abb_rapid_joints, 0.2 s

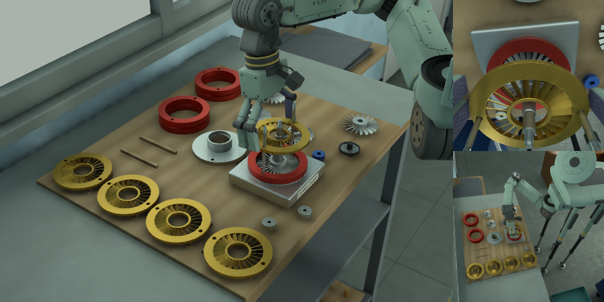R joints 55 105 -72 126 -58 97 -99, 535 75 113, -17 1 -98, -10 -100 0, 117. Torso joints 619. Base. Camera 23 911 780, 48 -65 -59, -81 -59 -1
MoveAbsJ [55.1,104.5,-72.0,126.3,-57.6,97.1,-98.8], vmax, fine, tool0;
g_MoveTo 117.1;
Set_torso [618.5];
Set_base [0.0,0.0,0.0];

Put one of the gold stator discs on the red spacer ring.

MoveAbsJ [55.1,102.2,-76.0,128.5,-61.9,94.7,-98.5], vmax, fine, tool0;
g_MoveTo 105.0;
